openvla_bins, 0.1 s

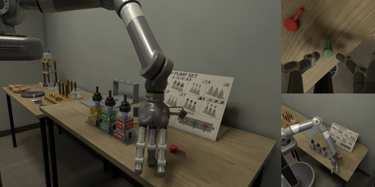R 37 195 621, -4 98 19, -11 19 -98, 45, tips 0 -35 175, 30 122 159, 0 33 178, -30 124 158. Base. Camera 381, 3 -97 -23

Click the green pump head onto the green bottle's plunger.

128 132 129 128 128 128 80 128 128 128 128 128 128 128 128 128 128 128 128 128 128 128
